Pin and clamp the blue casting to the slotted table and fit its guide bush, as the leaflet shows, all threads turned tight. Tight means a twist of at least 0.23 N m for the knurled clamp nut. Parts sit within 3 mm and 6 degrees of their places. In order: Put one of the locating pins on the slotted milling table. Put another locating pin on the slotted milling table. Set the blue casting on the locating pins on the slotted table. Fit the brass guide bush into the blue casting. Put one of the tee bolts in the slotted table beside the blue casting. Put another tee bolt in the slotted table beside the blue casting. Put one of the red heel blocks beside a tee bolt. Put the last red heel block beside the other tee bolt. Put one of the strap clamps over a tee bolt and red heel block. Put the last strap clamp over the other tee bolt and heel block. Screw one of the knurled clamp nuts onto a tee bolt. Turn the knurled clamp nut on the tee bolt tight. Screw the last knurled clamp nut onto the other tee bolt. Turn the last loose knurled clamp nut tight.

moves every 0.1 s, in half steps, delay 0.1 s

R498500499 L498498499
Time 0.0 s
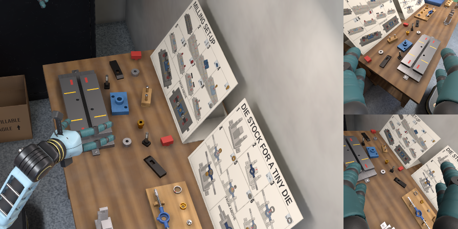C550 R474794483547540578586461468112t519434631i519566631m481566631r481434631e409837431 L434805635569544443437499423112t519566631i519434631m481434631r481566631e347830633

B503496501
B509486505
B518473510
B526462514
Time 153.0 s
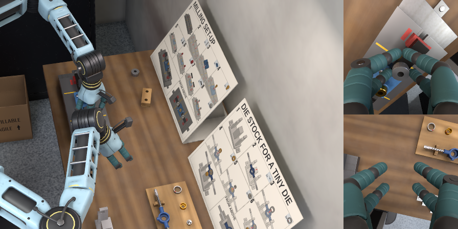C550 R495835495537590521551499414038t519473631i519527631m481527631r481473631e466792408 L469858552500600500442500419000t519510630i519493629m481479631r481521631e419786608

Lt500485492i500521487m500528488r500473488
Lt500476485i500532475m500540476r500460476
Lt500480487i500529477r500461477
Lt500486492i500521486m500531484r500469484
Lt500493497i500512493m500522491r500478491
Lt500506504i500491504m500500499r500500499
Li500492504m500489499r500511499
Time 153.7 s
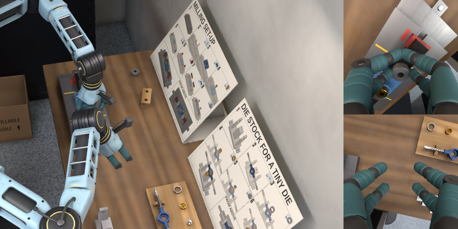C550 R495835495537590521551499414038t519473631i519527631m481527631r481473631e466792408 L469858552500600500441500420000t519507628i519496627m481480631r481520631e419786608

hold
Lt500501501i500497502m500490499r500511499
L497500501m500498500r500502500
Lm500502501r500497501
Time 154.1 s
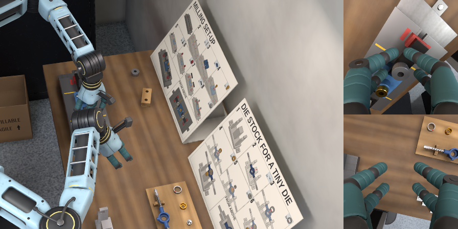C550 R495835495537590521551499414038t519473631i519527631m481527631r481473631e466792408 L469858552499600500441500420007t519511631i519489631m481470630r481530630e419786608

Lt500499500i500501500m500504501
Lm500504501r500496501
Lt500499500
Li500501500
hold
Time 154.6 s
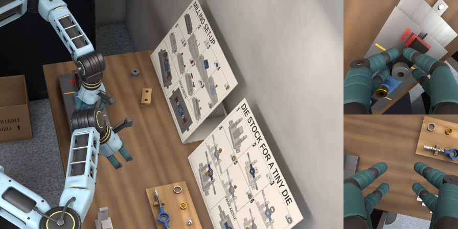C550 R495835495537590521551499414038t519473631i519527631m481527631r481473631e466792408 L469858552499600500441500420004t519510631i519490631m481475631r481526631e419786608

hold
L501498505501456498500
L505498512501410498500
L503498518501374498500
L500500521501364498500
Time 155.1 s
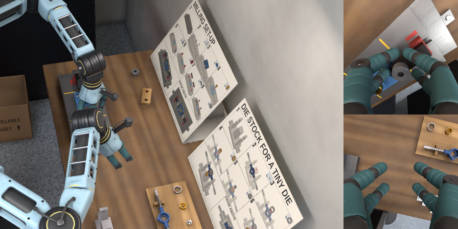C550 R495835495537590521551499414038t519473631i519527631m481527631r481473631e466792408 L469858554500600500468500405004t519510631i519490631m481475631r481526631e419786608

L496500523500362500500e489500510
L492500521500362500500e487496511
L489498519500362500500
L484498516501362498500
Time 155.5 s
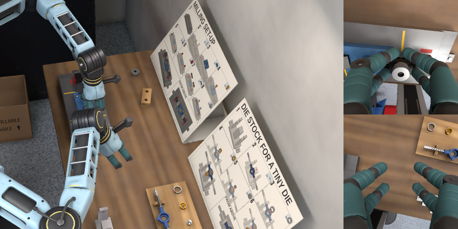C550 R495835495537590521551499414038t519473631i519527631m481527631r481473631e466792408 L469858557500600500547500412004t519510631i519490631m481475631r481526631e417786610

L480498514501360498500
L478498510500360500500
L478500506500360500500
L477500500500362500500e488502509
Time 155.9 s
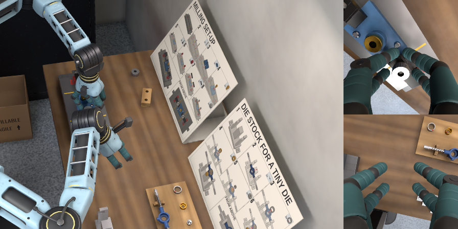C550 R495835495537590521551500414038t519473631i519527631m481527631r481473631e466792408 L466858560500600500597500474004t519510631i519490631m481475631r481526631e413787612

L476500497500362500500e493498505
L476498493499362502500
L479500488499362502500
L481500484499360502500
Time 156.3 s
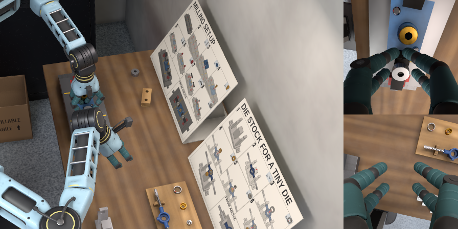C550 R495835495537590521551499414038t519473631i519527631m481527631r481473631e466791408 L462858559500600500585500553004t519510631i519490631m481475631r481526631e411787614

L485500482500360500500
L489498480500360500500e507504495
L494498478500362500500e511504493
L497500477500368500500e515502490
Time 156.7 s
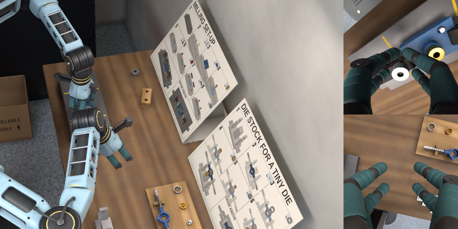C550 R495835495537590521551499414038t519473631i519527631m481527631r481473631e466791408 L460858556500600500519500598004t519510631i519490631m481475631r481525631e411788614

L500500484500406500500
hold
hold
hold
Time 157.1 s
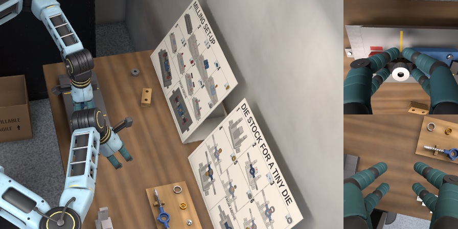C550 R495835495537590521551499414038t519473631i519527631m481527631r481473631e466792408 L460858554500600500469500595004t519510631i519490631m481475631r481525631e413789612

hold
Lt500502500i500498500m500506500r500495500
Lm500512500r500489500
Li500498500m500512500r500488500
Lt500497499i500503499m500502499r500499499
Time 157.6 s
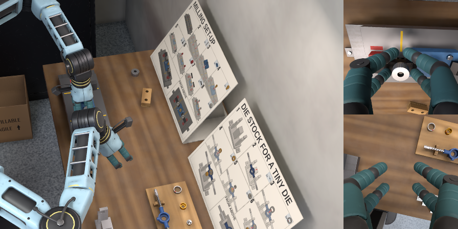C550 R495835495537590521551499414038t519473631i519527631m481527631r481473631e466792408 L460858554500600500468500595006t519511631i519489631m481479631r481522631e413789612

Lt500491496i500512495m500510495r500490496
Lt500486494i500520491m500519492r500482492
Lt500487494i500519490m500521491r500479492
Lt500492496i500513493m500517493r500483493
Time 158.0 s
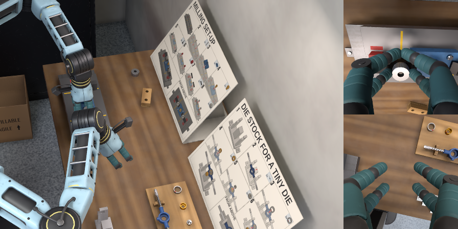C550 R495835495537590521551499414038t519473631i519527631m481527631r481473631e466792408 L460858554500600500469500595000t519506629i519494629m481480631r481520631e413789612

L497498501500502500500t500499500i500503499m500507498r500494498
L497498501500506500500t500502501i500498500m500503499r500498499
L496498502500512500500m500503499
L496498502500522500500t500501500i500499500
L497498505500536500500t500498499i500504498m500508498r500493498
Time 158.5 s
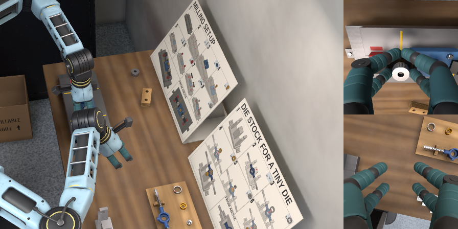C550 R495835495537590521551499414038t519473631i519527631m481527631r481473631e466792408 L460858554500600500471500596000t519508630i519493629m481479631r481521631e413789612

L496498507500550500500t500491495i500514493m500518493r500483494
L497498510500558500500t500485491i500523486m500527487r500473488
L498500511500560500500t500487493i500520488m500526488r500475489
L499498509500562500500t500494497i500510495m500516494r500485494
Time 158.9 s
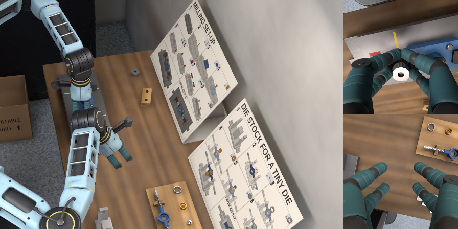C550 R495835495537590521551499414038t519473631i519527631m481527631r481473631e466792408 L460858555499600500496500600000t519506629i519495628m481481630r481520630e412789613

L499498509500562500500t500501501i500499500m500505499r500495499
L501498510500562500500t500504501i500497501m500502499r500498499
L501500510501562498500t500503501i500497501e500492500
L502500508499562497500r500497499
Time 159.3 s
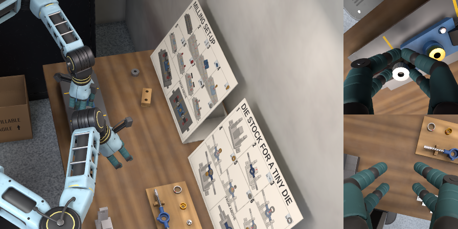C550 R495835495537590521551499414038t519473631i519527631m481527631r481473631e466792408 L460858557499600500532500595000t519508629i519494629m481479631r481521631e412788614

L503498506500562500500t500491496i500512494m500518494r500483494
L505498507500562500500t500481489i500527482m500533484r500468484
L505498507500562500500t500475483i500534472m500542473r500458474
L506498506500564500500t500482488i500526480m500535480r500465481
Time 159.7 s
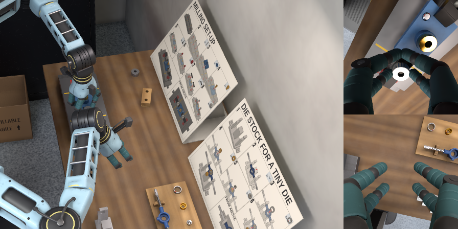C550 R495835495537590521551499414038t519473631i519527631m481527631r481473631e466792408 L461858558500600500564500577000t519506628i519495628m481481630r481520630e411787614

L506498506500564500500t500489493i500518488m500527487r500474488
L507498504501564498500t500495497i500509494m500518493r500483493
L507498504501560498500t500502501i500499500m500508498r500493498
L503498502501542498500t500505502i500494502m500502499r500498499
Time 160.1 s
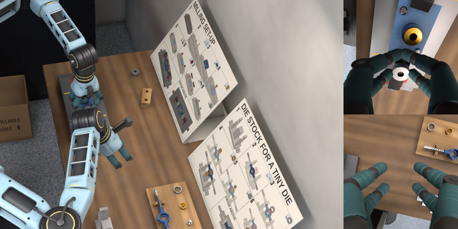C550 R495835495537590521551499414038t519473631i519527631m481527631r481473631e466792408 L463858559499600500587501549000t519506628i519496627m481480630r481520630e411787614

L501500503500522500500m500503499r500498500
hold
Lt500490495i500514493m500520492r500481493
Lt500479488i500529480m500535481r500466482
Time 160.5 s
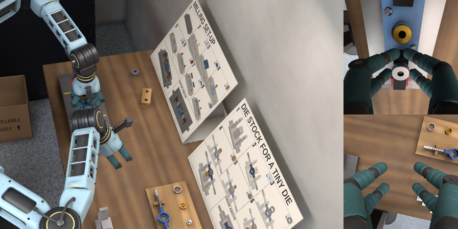C550 R495835495537590521551499414038t519473631i519527631m481527631r481473631e466792408 L463858560500600500595500532004t519511629i519491629m481479631r481521630e412788614

Lt500474484i500535472m500542473r500459474
Lt500480488i500528478m500539477r500462478
Lt500487492i500520486m500531484r500470485
Lt500493496i500512492m500523490r500478491
Lt500499500i500503498m500513496r500488496
L500498500500512500500t500505503i500494503m500503500r500498500
L502498501500532500500t500506503i500493503m500503500r500499500
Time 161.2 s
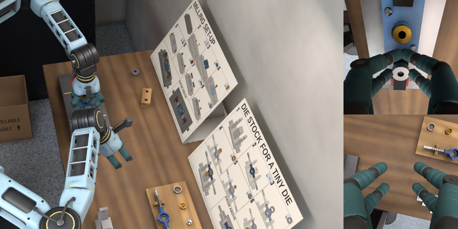C550 R495835495537590521551499414038t519473631i519527631m481527631r481473631e466792408 L463858560500600500595500532000t519507627i519496626m481480630r481520630e412788614

L506500501500548500500m500503499e506492497
L506500501500556500500t500496498i500506497m500513496r500488496
L509500501500558500500t500482490i500524485m500530486r500471486
L507498500501558498500t500473482i500536471m500542472r500458473
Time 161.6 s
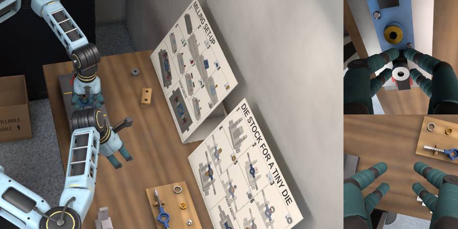C550 R495835495537590521551499414038t519473631i519527631m481527631r481473631e466792408 L464858560499600500600501509005t519511630i519490629m481480631r481521631e412787613

L507498500501558498500t500478485i500530475m500542473
L508498498499560497500t500485491i500522484m500534481r500467482
L508498498500560500500t500491495i500514491m500526488r500475489
L509498496500560500500t500497499i500506497m500517494r500484494
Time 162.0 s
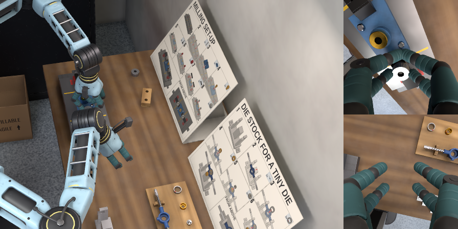C550 R495835495537590521551499414038t519473631i519527631m481527631r481473631e466792408 L466858560500600500597500475000t519506627i519497625m481481630r481519630e413787612

L507498495500560500500t500503502i500496502m500507498r500493498
L506498494498560499500t500506503i500492504m500502499r500499500
L507498495498560499500t500506502m500503499
L507500495500560500500t500497498i500504498m500513495r500489496
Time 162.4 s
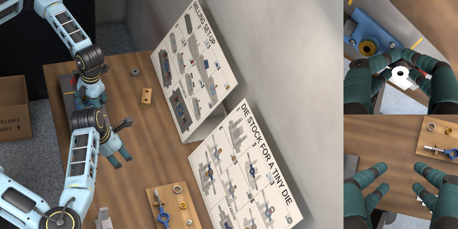C550 R495835495537590521551499414038t519473631i519527631m481527631r481473631e466792408 L467858559500600500582500443000t519509629i519493627m481479631r481520630e415787611

L505500496500548500500t500483491i500523486m500530486r500472487
Lt500473483i500536471m500543473r500459474
Lt500478486i500530475
Lt500485491i500522484m500535481r500467482
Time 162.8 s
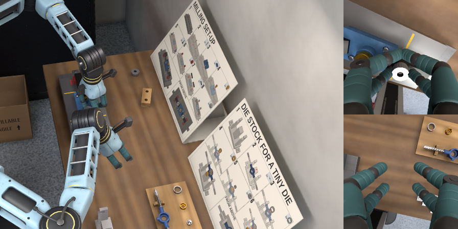C550 R495835495537590521551499414038t519473631i519527631m481527631r481473631e466792408 L469858558500600500563500422000t519506627i519496626m481480630r481519630e416787611

Lt500491496i500514491m500527488r500475489
Lt500497499i500505497m500518493r500484494
Lt500504502i500496502m500508498r500494499
Lt500507503i500492504m500503500r500499500
Lm500504499
L499500497t500497499i500504498m500514496r500489496
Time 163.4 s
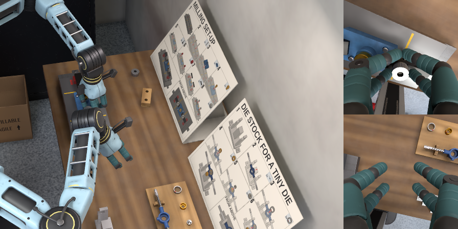C550 R495835495537590521551499414038t519473631i519527631m481527631r481473631e466792408 L469858558500600500563500422000t519510629i519493627m481479631r481520631e416787611

Lt500483491i500523486m500531486r500471487
Lt500473482i500536471m500543472r500459473
Lt500478485i500530475m500543472r500460474
Lt500485491i500522484m500536480r500467482
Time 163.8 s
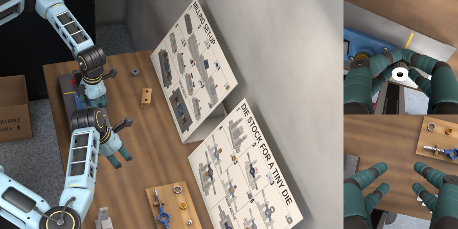C550 R495835495537590521551499414038t519473631i519527631m481527631r481473631e466792408 L469858558500600500562500422000t519506627i519497625m481480631r481518630e416787611

Lt500491495i500514491m500528487r500476488
Lt500497499i500505497m500519493r500485494
Lt500504502i500496502m500509497r500494498
L499498497501504498500t500507503i500491504m500504499r500499500
L500500496501522498500m500504499e507494495
L501500494500540500500t500497499i500504499m500514496r500489497
L502500492500552500500t500482491i500523486m500531486r500472487
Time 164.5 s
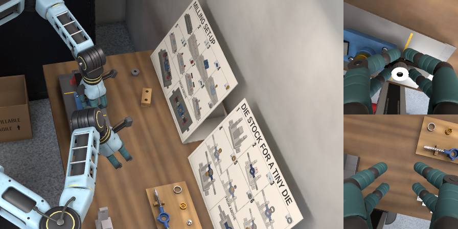C550 R495835495537590521551499414038t519473631i519527631m481527631r481473631e466792408 L469858558500600500559500420006t519512629i519490628m481478631r481520630e416787610

L503498490500558500500t500472483i500536471m500543472r500459474
L503498490500560500500t500478486i500530475m500543472
L502498489500560500500t500485491i500522484m500535480r500468482
L502498489498560499500t500491495i500514491m500527487r500476488
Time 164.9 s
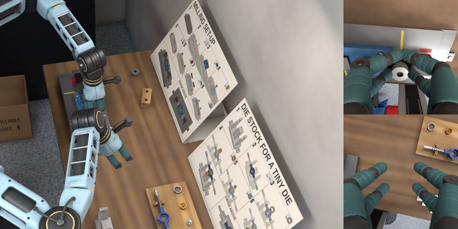C550 R495835495537590521551499414038t519473631i519527631m481527631r481473631e466792408 L469858556500600500531501405000t519506627i519497625m481480631r481518630e417786609

L502498489498556499500t500497499i500505497m500518493r500485494
L499498490498546499500t500504502i500496502m500508497r500494498
L495498493500534500500t500507503i500491504m500503499r500499500
L494498494500526500500
